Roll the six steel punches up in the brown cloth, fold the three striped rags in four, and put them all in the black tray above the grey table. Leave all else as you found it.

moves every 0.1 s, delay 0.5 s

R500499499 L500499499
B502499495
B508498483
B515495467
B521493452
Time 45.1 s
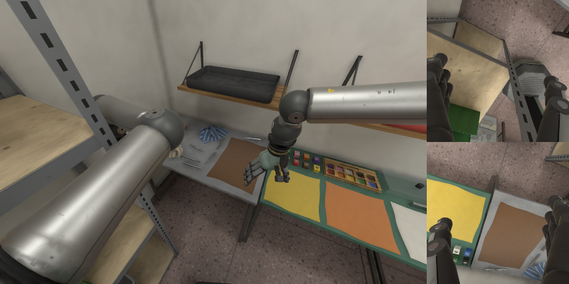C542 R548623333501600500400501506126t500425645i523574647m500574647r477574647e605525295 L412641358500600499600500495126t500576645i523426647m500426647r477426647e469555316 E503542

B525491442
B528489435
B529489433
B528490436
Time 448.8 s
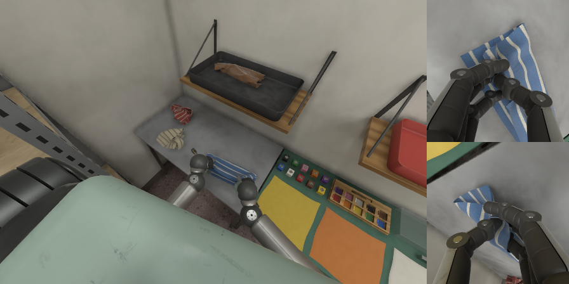C555 R537693320514586549419539455000t500497643i523491642m500512650r477494643e575636218 L490694346511588546582465546000t500503641i523505642m500490650r477510642e440638243 E523554

R500501497505500499500
R501500498502500500500 L499500499502500500500
hold
hold
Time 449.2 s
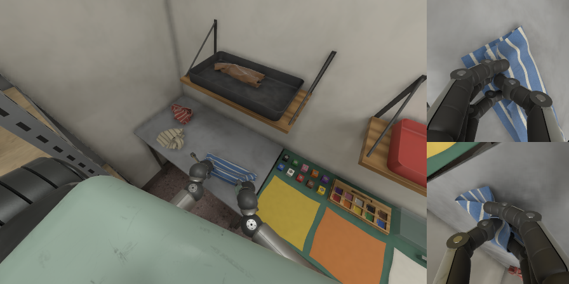C555 R537694320514579559420544460000t500497643i523491642m500512650r477496644e578636215 L490695346511581558581459542000t500503641i523505642m500490650r477510642e436636238 E523554

R500500499
Ri500500501m500479491 Lr500499500
R500498499t500507495i500508503m500487493r500504500 Lt500497498i500493503m500512494r500491503
Rt500489500i500523505m500503497r500518502 L500498500t500512502i500484504m500496497r500482504
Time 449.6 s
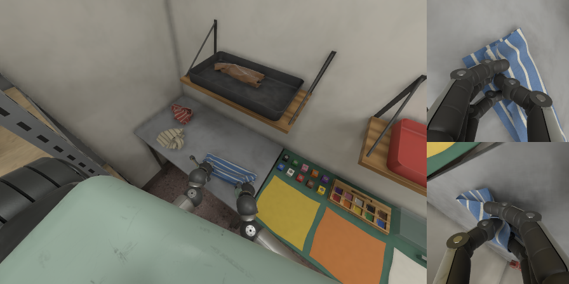C555 R537695319514577563420547461000t500497643i523491642m500512650r477496644e578636214 L489696345512578562581456540000t500503641i523505642m500490650r477510642e435636236 E523554

R501497499t500479502i500527504m500511498r500523502 Lt500522504i500471505m500485498r500470505
R500497500t500475502m500512497 L500498500t500525504i500476503m500484498r500475503
R500497500t500480502i500516501m500512499r500517501 L500497500t500518502m500487499r500484501
Rt500489501i500511501 Lt500509501i500492500m500495499r500488500
R500497499t500496500i500507500 L501498499t500503500r500493500
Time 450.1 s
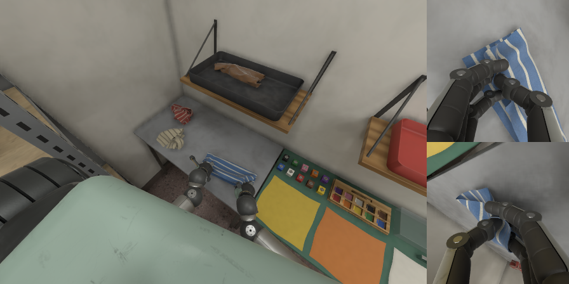C555 R537695319515577563420547462000t500497642i523498644m500513649r477501645e578636214 L489696345511578562581457540000t500504641i523500644m500489649r477504643e435636237 E523554

R499497500m500501500 L501498499
R499497500 L501497500
L500497500
R500498499
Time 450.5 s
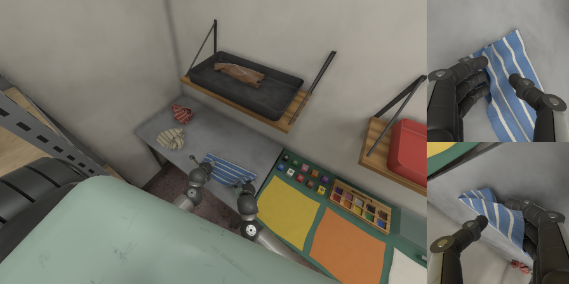C555 R538694320515577563420547462033t500474645i523522647m500524647r477523647e579636214 L489695346511578562581457540034t500527645i523476647m500475647r477479646e435636237 E523554

R500498499 L500498499
R500498500
hold
hold
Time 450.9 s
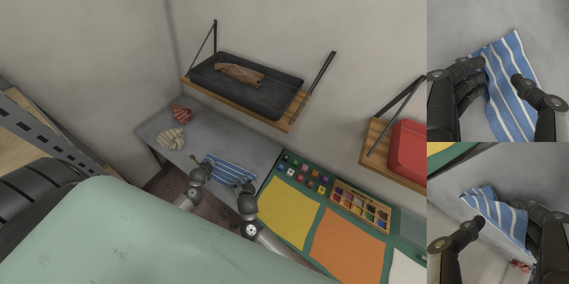C555 R537693320514577563420547462035t500473645i523525647m500526647r477526647e579636214 L489694346511578562581456540035t500527645i523475647m500475647r477475646e435636237 E523554

hold
R496498493 L495498494
R493497488 L491497490
R492495485500500501500 L488496488
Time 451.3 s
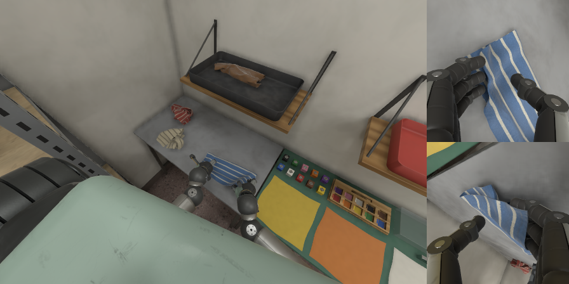C555 R538692320515577563420547462035t500473645i523525647m500526647r477526647e579636215 L490694346511578562581456540035t500527645i523475647m500475647r477475646e435636237 E523554

R491494485499501502500 L487494488499500500500
R491491485498502506500 L485490489497500501500
R490487485497502511500 L482486491496500501500e487496496
R493485487495504512500 L481483495495500501500e487497499
R495483491494506511500 L482482499495500502500e491498503
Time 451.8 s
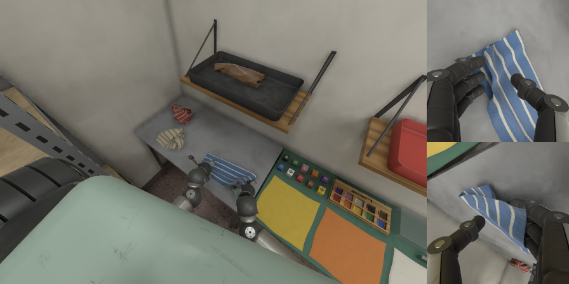C555 R536692317514577563420546461035t500473645i523525647m500526647r477526647e579636213 L487693343511578562581457540035t500527645i523475647m500475647r477475646e432635233 E523554

R497482498494508510500 L484481506495500502500e496501508
R500482502494510509500 L486480512495500501500e500503511
R501481505493511508500 L486480515496499501500
R502481506493511508500 L486479515496499501500
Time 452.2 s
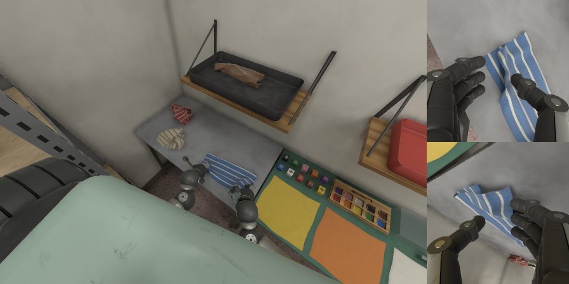C555 R532687310507580559414535462035t500473645i523525647m500526647r477526647e579635207 L480689339511581558581459542035t500527645i523475647m500475647r477475646e427633231 E523554

R502481506493511508500 L486479515496500501500
R501483503494511508500 L487480513496500501500
R501489502496507505500 L492488507
R501496500
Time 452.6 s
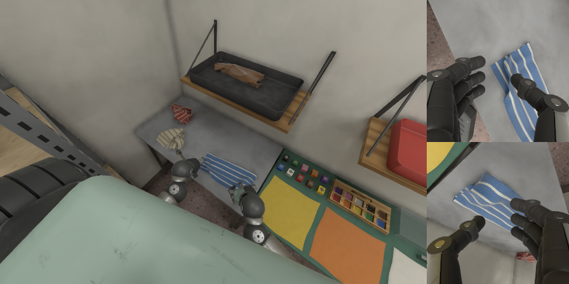C555 R531680310502586550406518472035t500473645i523525647m500526647r477526647e575637208 L473680343509585552582464545035t500527645i523475647m500475647r477475646e427634235 E523554

hold
hold
L500499499
hold
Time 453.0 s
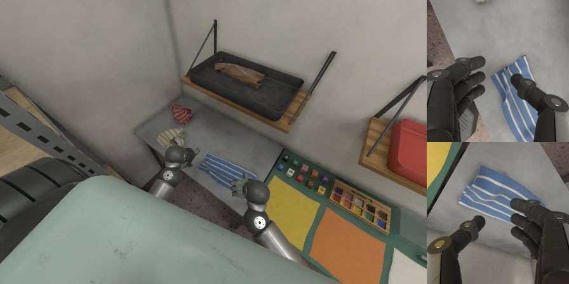C555 R532673312498591542401505486035t500473645i523525647m500526647r477526647e571637213 L467672349507588547582468547035t500527645i523475647m500475647r477475646e433636238 E523554

Re501500494
hold
Re501500491
hold
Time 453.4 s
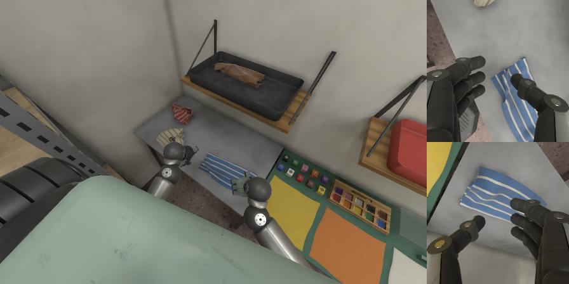C555 R532672312498591541401504487035t500473645i523525647m500526647r477526647e571637213 L467672349507588547582468547035t500527645i523475647m500475647r477475646e433636239 E523554

hold
Re497500493
hold
hold
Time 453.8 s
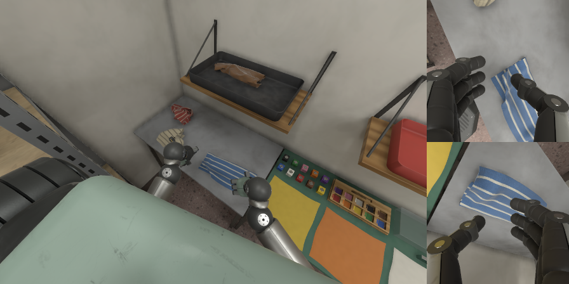C555 R532672312498591541401504486035t500473645i523525647m500526647r477526647e572637211 L467672349507588547582468547035t500527645i523475647m500475647r477475646e433636239 E523554

hold
hold
R500500499500501501500
R503505499500505504500
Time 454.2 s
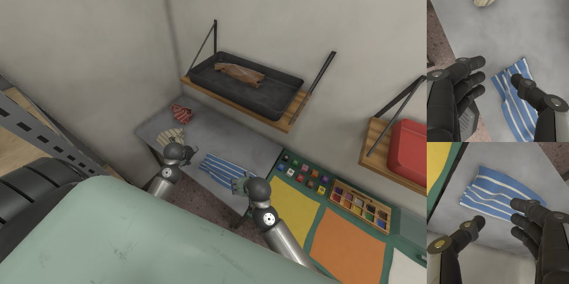C555 R532672312499591541401505487035t500473645i523525647m500526647r477526647e573637209 L467672349507588547582468547035t500527645i523475647m500475647r477475646e433636239 E523554

R506511498499510508500e477503487
R508513497499512510500e474503486
R509514496499512510500e473502487
R508514497498511510500e470500487
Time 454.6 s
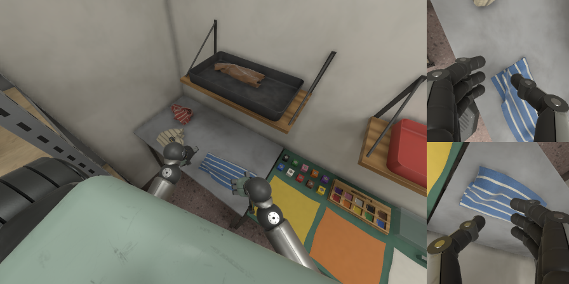C555 R532672312498591541401504487035t500473645i523525647m500526647r477526647e572637208 L467672349507588547582468547035t500527645i523475647m500475647r477475646e433636239 E523554

R507513497498512510500e468499489
R507512497499512509500e468498491
R507513497499512509500e467498494
R507513498499512510500e467497498
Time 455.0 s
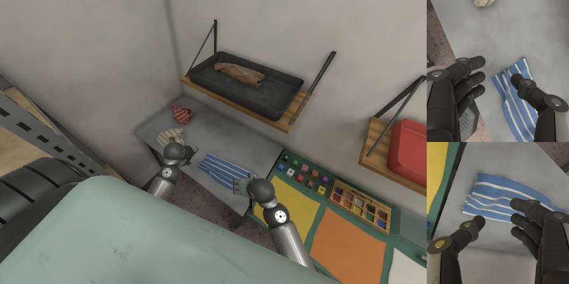C555 R535677312494591541400492501035t500473645i523525647m500526647r477526647e562638202 L467672349507588547582468547035t500527645i523475647m500475647r477475646e433636239 E523554

R507513498499512509500e470496501
R506514497499510508500e475495502
R505514497499508506500e484497503
R503515498e495499501
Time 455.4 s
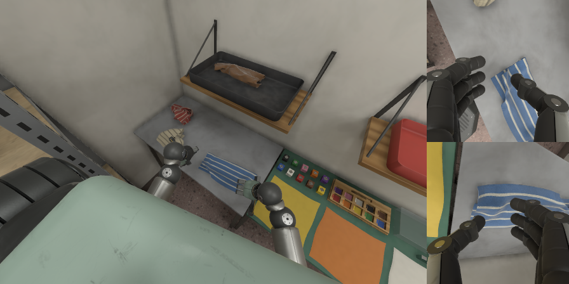C555 R538683311487591540404478519035t500473645i523525647m500526647r477526647e546638198 L467672349507588547582468547035t500527645i523475647m500475647r477475646e433636239 E523554

R502514499500501501500e505501500
R501514500e509502500
R501514500e508502499
R500507499e504501499
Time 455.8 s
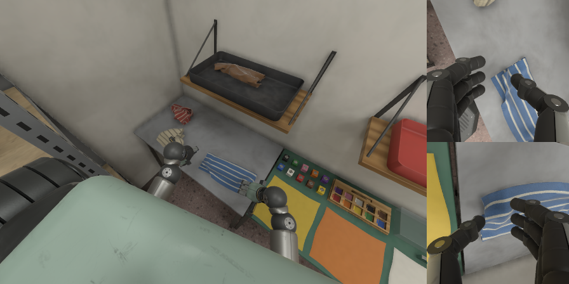C555 R541689310481589541413466535035t500473645i523525647m500526647r477526647e535636199 L467672349507588547582468547035t500527645i523475647m500475647r477475646e433636239 E523554

R500502499e501500499
Re500500499
hold
R499501499500500500500t500498501
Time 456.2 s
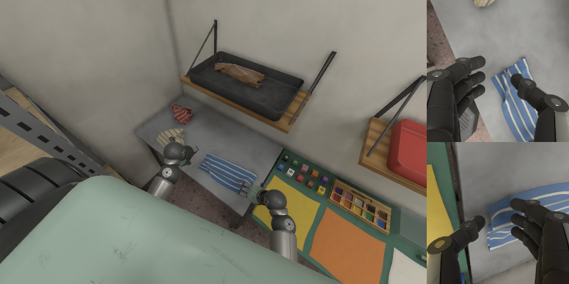C555 R541696311480589541414464537035t500473645i523525647m500526647r477526647e537636199 L467672349507588547582468547035t500527645i523475647m500475647r477475646e433636239 E523554

R498502502
R496504504
R494505505t500497502
R492505506
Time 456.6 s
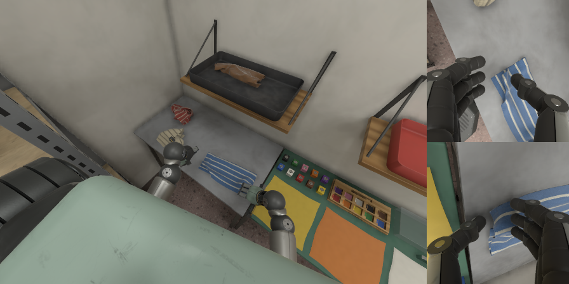C555 R541697311481589541414464537034t500474644i523525647m500526647r477526647e538636199 L467672349507588547582468547035t500527645i523475647m500475647r477475646e433636239 E523554

R491505507t500495502
R490504507
R490504506t500494502
R491505505t500493502
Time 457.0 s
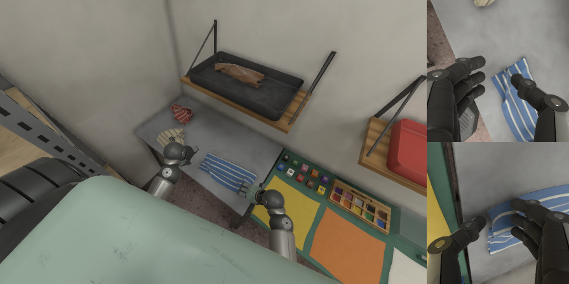C555 R541697312481589541414465537033t500475644i523525647m500526647r477526647e539637200 L467672349507588547582468547035t500527645i523475647m500475647r477475646e433636239 E523554

R493505503
Rt500493502
hold
hold
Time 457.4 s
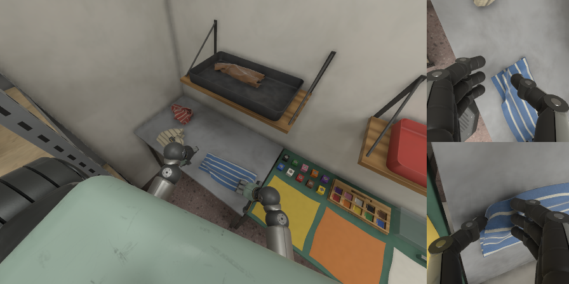C555 R537697315481589541414465537033t500475644i523525647m500526647r477526647e541637202 L467672349507588547582468547035t500527645i523475647m500475647r477475646e433636239 E523554

R499503499t500501501i500497500m500496500r500497500
R500501499t500503501i500495500m500494500r500495500
R501500498499500501500t500504501
R501499498498500500500t500505500i500495500m500494500r500495500
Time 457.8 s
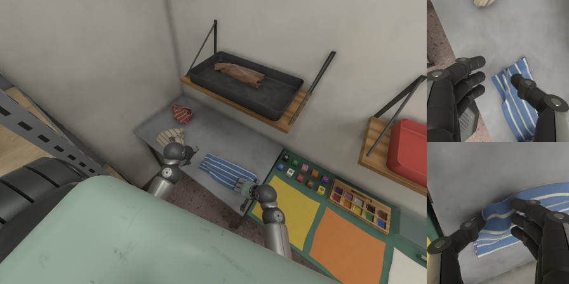C555 R536697317482589541414465537034t500474644i523525647m500526647r477526647e542638203 L467672349507588547582468547035t500527645i523475647m500475647r477475646e433636239 E523554

R501499498498500499500t500505500i500495500m500494500r500495500
R502499498497500499500t500506500i500495500m500494500r500495500
R502499499497500499500t500505500i500495500m500494500r500495500
R501499500497500499500t500505500i500495500m500494500r500495500
R501500499497500498500t500505500i500495500m500494500r500495500
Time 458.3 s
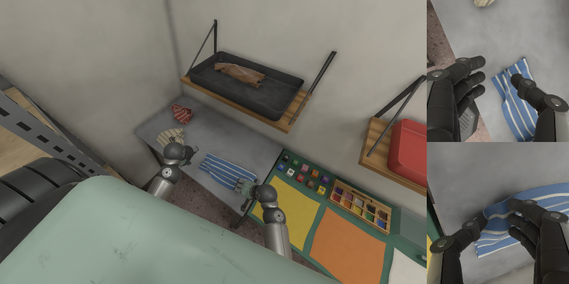C555 R536697316481590539414466538025t500477645i523520647m500520647r477521647e541638203 L467672349507588547582468547035t500527645i523475647m500475647r477475646e433636239 E523554

R501500498497500498500t500505500i500495500m500494500r500495500
R502500498498500499500t500505500i500495500m500494500r500495500
R502500499498500499500t500505500i500495500m500494500r500495500
Rt500505500i500495500m500494499r500495500
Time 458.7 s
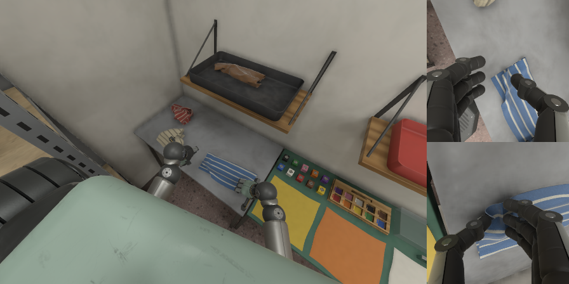C555 R537697316483592535413469539013t500483645i523515647m500513647r477515647e543638205 L467672349507588547582468547035t500527645i523475647m500475647r477475646e433636239 E523554

Rt500505500i500495500m500493499r500494500
Rt500505500i500495500r500494500
Rt500506500i500494500r500494500
Rt500506500i500495500r500494500
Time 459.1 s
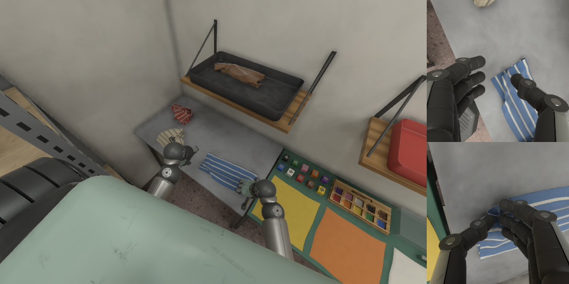C555 R538697315485594532413473540001t500488645i523509647m500507647r477510647e545638207 L467672349507588547582468547035t500527645i523475647m500475647r477475646e433636239 E523554

R500499499t500507499
Rt500511495i500496498m500491496r500495498
Rt500518490i500492496m500487494r500492495
Rt500523486i500489494m500483492r500489494
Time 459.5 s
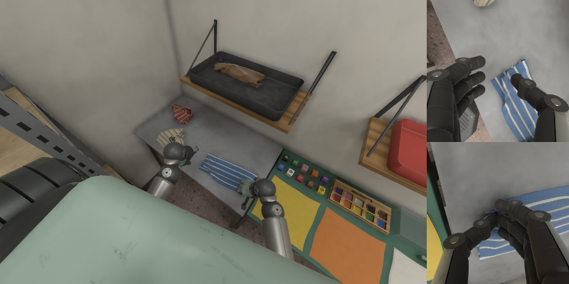C555 R538697315486594531413473541000t500491646i523504647m500505648r477504647e545638207 L467672349507588547582468547035t500527645i523475647m500475647r477475646e433636239 E523554

Ri500491496
Rt500520489i500495498r500495498
Rt500518490
hold
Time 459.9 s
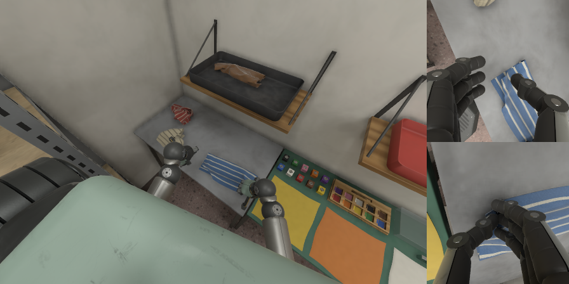C555 R538697315486594531413473541000t500494646i523499646m500506649r477498646e545638207 L467672349507588547582468547035t500527645i523475647m500475647r477475646e433636239 E523554

R501500499
Rr500501500
hold
hold
hold
